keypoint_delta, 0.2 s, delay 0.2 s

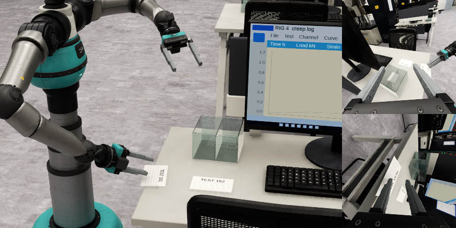R -91 881 1533, 73 48 48, 41 -88 25, 36. L 40 640 1772, 32 43 -84, -94 9 -32, 80. Camera 927, -1 42 91, 100 2 0

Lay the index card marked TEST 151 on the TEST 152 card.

R455561470542424520509411499 L500500500
